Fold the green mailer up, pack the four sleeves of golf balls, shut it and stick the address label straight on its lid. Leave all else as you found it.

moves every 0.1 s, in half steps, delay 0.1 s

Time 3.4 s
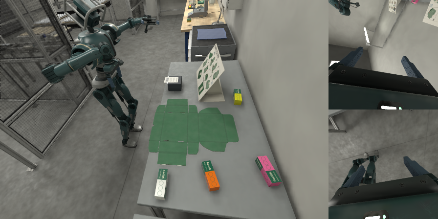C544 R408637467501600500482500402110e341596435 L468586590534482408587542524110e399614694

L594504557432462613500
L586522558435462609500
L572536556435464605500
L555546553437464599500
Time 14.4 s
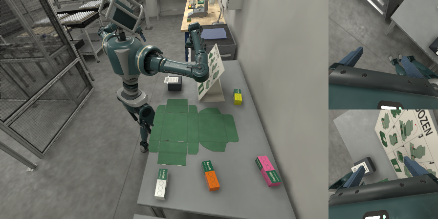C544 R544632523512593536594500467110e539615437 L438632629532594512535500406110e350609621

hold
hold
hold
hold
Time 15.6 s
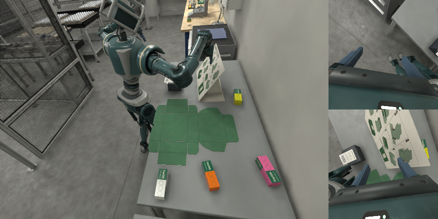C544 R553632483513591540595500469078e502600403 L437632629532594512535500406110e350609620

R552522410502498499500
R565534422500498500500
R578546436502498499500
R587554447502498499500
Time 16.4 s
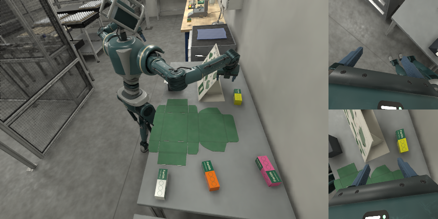C544 R586651456512589544596501473078e509604406 L437632629532594512535500406110e350609620

R583580493502500499500
R576588510501498497500
R569590522
R557584526
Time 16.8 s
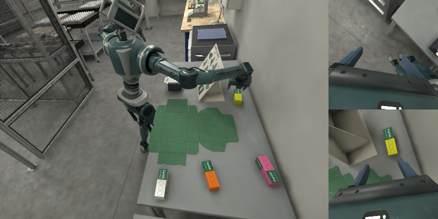C544 R603669456512589545596500474078e523609416 L437632629532594512535500406110e350609620

R536558520502500499500
R517528512
R505508506
hold
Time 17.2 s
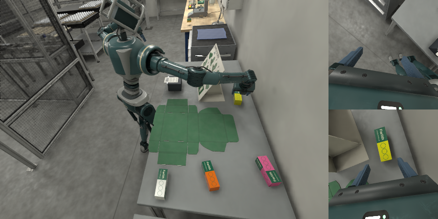C544 R608677459512588546597500474078e529612421 L437632629532594512535500406110e350609620

hold
hold
R513534523500498500500
R525566543500496500500
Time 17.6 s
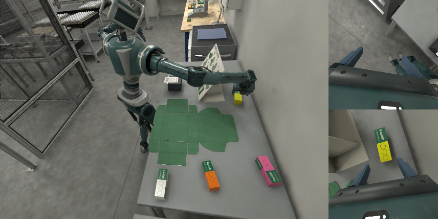C544 R609679460512588546597500474078e530613423 L437632629532594512535500406110e350609620

R525576548
R517564536500500500460
R509554529499500498460
R505546524499500498462
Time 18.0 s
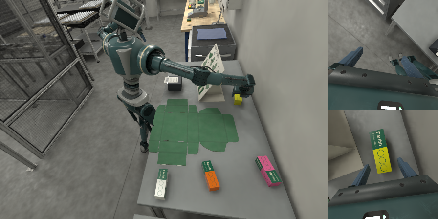C544 R613694469511588546597500476065e537620433 L437632629532594512535500406110e350609620

R503530516
hold
R502500499
hold
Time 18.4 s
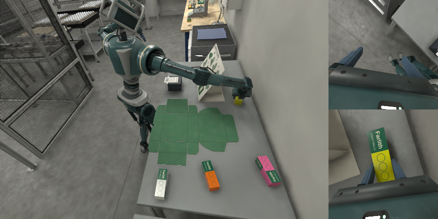C544 R613698471512588546597500476044e538622435 L437632629532594512535500406110e350609620

R501494497
R498466487
R493434472
R484422448
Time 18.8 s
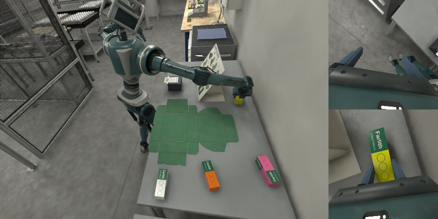C544 R612689467512588545597500475044e536619431 L437632629532594512535500406110e350609620

R472428429
R457438421
R444444421501504502500
R427450431501512502500e420460426
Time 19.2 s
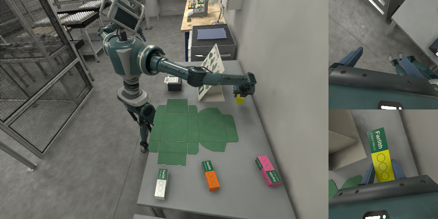C544 R604677452512588545597500474044e525610418 L437632629532594512535500406110e350609620

R412456443500518500500e402458425
R406462452500520500500e395456435
R411466459501518502500e403460451
R440478473501512502500
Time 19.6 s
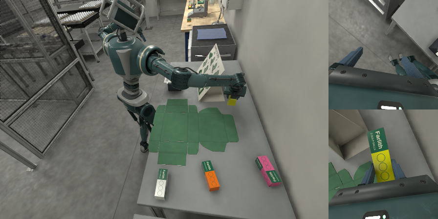C544 R585669441519588543592499461044e504601404 L437632629532594512535500406110e350609620

R472492489
hold
R500500500
hold
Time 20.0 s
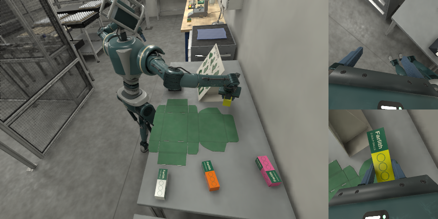C544 R582668439519589542591500459044e500600402 L437632629532594512535500406110e350609620

hold
B499500499
B495498492
R500498500502500499500 B487495478
B477492462
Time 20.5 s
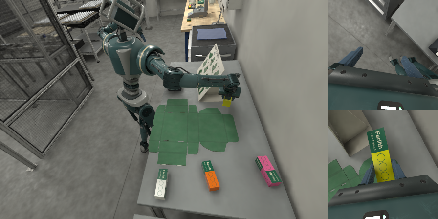C544 R579668433520589542590500457044e496600398 L440632627532594511533500405110e352609620

B468490448
B461488437
B457487431
B456486428
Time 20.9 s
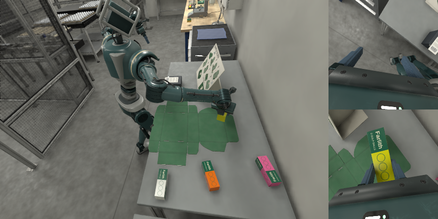C544 R556668392527588538581500442044e468600372 L453632607534594505515500401110e366609616

B458486430
B461488435
B466490444
B474492457
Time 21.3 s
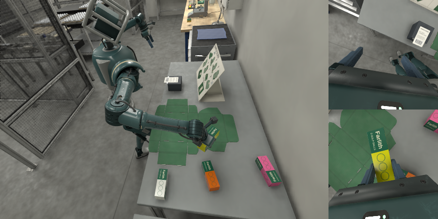C544 R527668355534588533570500428044e433600350 L463632585534594500498500400110e380609609

B483494472
B492497487
B496496491
B494491482
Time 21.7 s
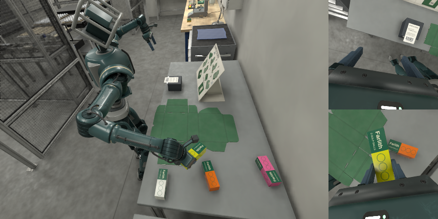C544 R512668342536588530564500423044e422600344 L466632575534594497490500400110e384609606

B488484466
B482477452
B477472441
B473469434
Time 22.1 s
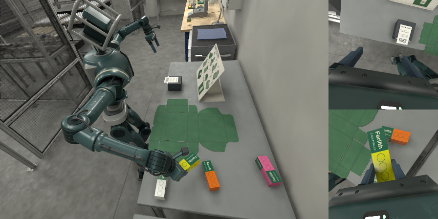C544 R495668321539588526555500417044e402600332 L474632559534594493480500402110e398609596

B472468430
B472468431
B474470435
B477473442
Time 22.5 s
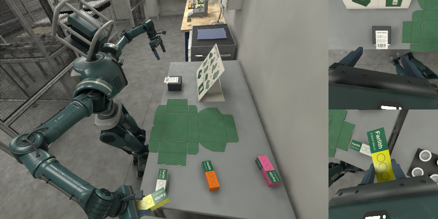C544 R450668285544588517535500406044e366600317 L483632520531594486458500409110e416609577

B482478452
B487484464
B493490479
hold
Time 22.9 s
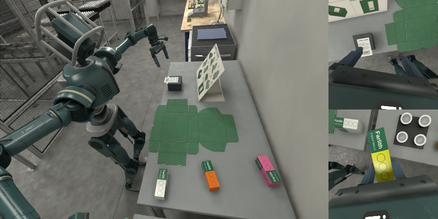C544 R426668271546588512525500403044e346600313 L485632502530594483448500414110e425609565

hold
hold
hold
hold
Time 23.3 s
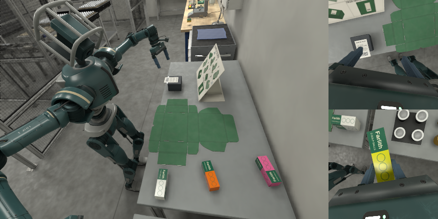C544 R426668271546588511525500403044e346600313 L485632502530594482448500415110e425609565

hold
hold
R541502529500506500500 L498520483506522504460
R582508558500512500500 L499540465512542507460
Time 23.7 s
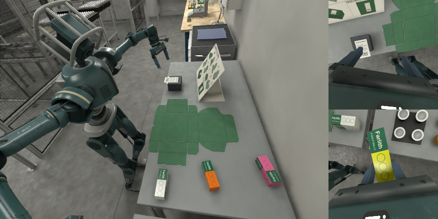C544 R428668273546588511523500403044e347599312 L485633500528594482443501418108e426609564

R604512572500514500500 L501552460515550508460
R601510571500514500500 L501552460513550509460
R599508572500514500500 L496550460513550509460
R599508572499514498500 L499548461515552508460
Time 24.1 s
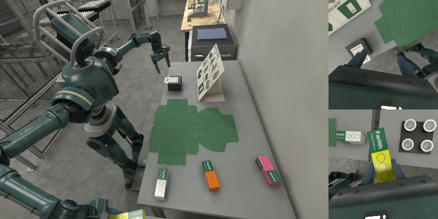C544 R450670288546589505512500401044e357599307 L485644491516598485417505444072e436612559

R601508571501514497500 L500548462515552508460
R598508570502514499500 L500548462514550506460
R598510570500514500500 L499548461512550507460e546510462
R598510570499514498500 L500548462513550509460e544508463
